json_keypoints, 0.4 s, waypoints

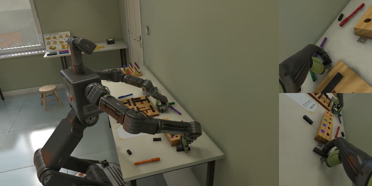R 376 -548 16, 1 1 -100, 47 88 2, 23, tips 15 28 125, 23 65 126, 6 65 126, -10 40 66, -22 39 59. L 532 -132 18, 1 -1 -100, -79 62 -1, 22, tips 15 -28 124, 24 -65 125, 7 -65 125, -10 -40 66, -22 -39 59. Base. Camera -311 -1300 832, 45 79 -42, 85 -52 -7
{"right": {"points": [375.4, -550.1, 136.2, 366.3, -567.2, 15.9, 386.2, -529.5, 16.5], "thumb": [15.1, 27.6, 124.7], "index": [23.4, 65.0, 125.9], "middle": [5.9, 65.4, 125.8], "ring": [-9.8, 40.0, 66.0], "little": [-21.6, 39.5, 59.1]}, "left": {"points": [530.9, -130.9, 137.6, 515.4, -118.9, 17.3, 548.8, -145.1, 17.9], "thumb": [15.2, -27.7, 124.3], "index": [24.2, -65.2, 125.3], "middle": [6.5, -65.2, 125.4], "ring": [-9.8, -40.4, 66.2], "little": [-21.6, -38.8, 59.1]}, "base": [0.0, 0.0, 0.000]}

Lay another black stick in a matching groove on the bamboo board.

{"right": {"points": [375.5, -549.9, 138.2, 372.0, -556.9, 18.0, 381.3, -539.2, 18.4], "thumb": [15.1, 34.8, 124.6], "index": [23.4, 54.0, 126.0], "middle": [5.9, 55.8, 125.8], "ring": [-9.9, 40.0, 65.9], "little": [-21.0, 39.6, 58.3]}, "left": {"points": [530.5, -130.1, 138.6, 520.2, -122.2, 18.4, 543.7, -140.6, 18.8], "thumb": [15.2, -33.6, 124.2], "index": [24.1, -57.4, 125.2], "middle": [6.5, -56.7, 125.3], "ring": [-9.8, -40.6, 66.0], "little": [-21.4, -38.8, 59.2]}, "base": [0.1, 0.0, 0.000]}
